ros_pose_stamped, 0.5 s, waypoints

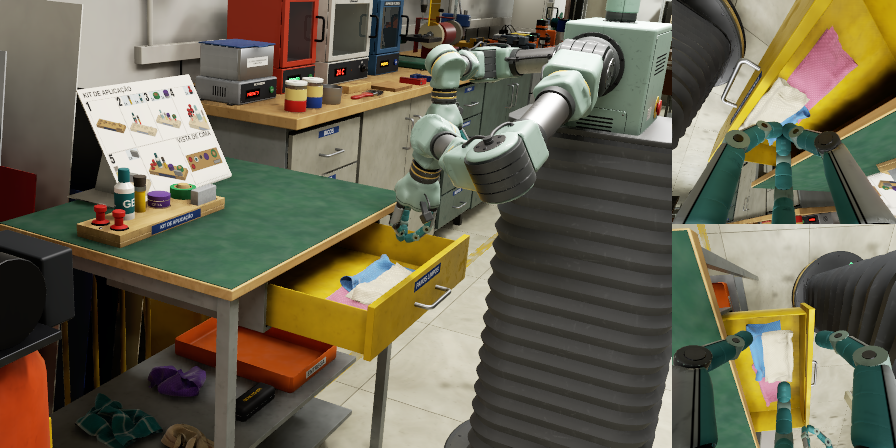R 386 -24 939, -6 -1 -100, -83 55 4, 80, tips 0 -48 147, 41 24 147, -42 24 146. L 333 298 860, 28 -23 -93, 42 90 -10, 1, tips 0 6 147, 9 -5 147, -8 -5 147. Base. Camera -261 1773 1382, 43 -85 -31, -88 -47 6
right_pose: {position: {x: 0.3860, y: -0.0242, z: 0.9389}, orientation: {x: 0.473, y: -0.880, z: -0.009, w: 0.029}}
right_gripper: {position: 0.0799}
right_thumb: {thumb_x: 0.0000, thumb_y: -0.0480, thumb_z: 0.1469}
right_index: {index_x: 0.0413, index_y: 0.0241, index_z: 0.1468}
right_middle: {middle_x: -0.0417, middle_y: 0.0240, middle_z: 0.1464}
left_pose: {position: {x: 0.3326, y: 0.2982, z: 0.8598}, orientation: {x: 0.203, y: 0.961, z: -0.086, w: 0.165}}
left_gripper: {position: 0.0014}
left_thumb: {thumb_x: 0.0000, thumb_y: 0.0065, thumb_z: 0.1473}
left_index: {index_x: 0.0087, index_y: -0.0052, index_z: 0.1468}
left_middle: {middle_x: -0.0079, middle_y: -0.0052, middle_z: 0.1473}
base: {forward: 0.0000, left: 0.0000, turn_left: 0.000}

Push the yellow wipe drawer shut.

right_pose: {position: {x: 0.3754, y: -0.0744, z: 0.9517}, orientation: {x: 0.567, y: -0.823, z: -0.005, w: 0.020}}
right_gripper: {position: 0.0807}
right_thumb: {thumb_x: 0.0000, thumb_y: -0.0485, thumb_z: 0.1468}
right_index: {index_x: 0.0421, index_y: 0.0243, index_z: 0.1467}
right_middle: {middle_x: -0.0419, middle_y: 0.0243, middle_z: 0.1464}
left_pose: {position: {x: 0.2970, y: 0.3191, z: 0.8315}, orientation: {x: 0.173, y: 0.940, z: -0.123, w: 0.267}}
left_gripper: {position: 0.0000}
left_thumb: {thumb_x: 0.0000, thumb_y: 0.0022, thumb_z: 0.1458}
left_index: {index_x: 0.0028, index_y: -0.0017, index_z: 0.1447}
left_middle: {middle_x: -0.0010, middle_y: -0.0008, middle_z: 0.1443}
